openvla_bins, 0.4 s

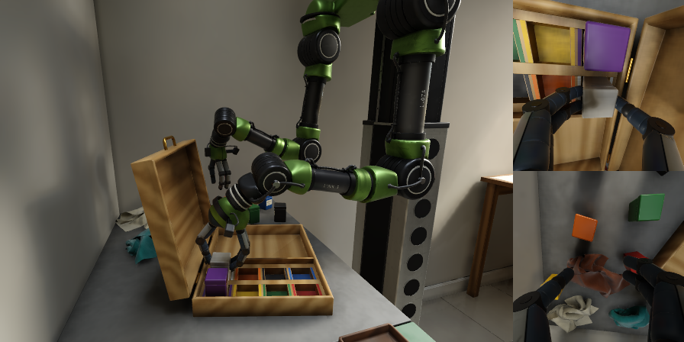R -142 42 1004, 1 98 22, 54 18 -82, 70, tips 0 -44 145, 12 43 146, -12 42 146. L -82 205 625, -19 95 24, -98 -18 -5, 40, tips 0 28 145, 12 -28 146, -12 -29 147. Base. Camera 399, 0 -98 -22

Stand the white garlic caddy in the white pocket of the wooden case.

128 128 128 128 128 128 142 128 128 128 128 128 128 128 128 128 128 128 128 128 128 128 91 128 138 130 128 119 129 128 118 129 128 128 128
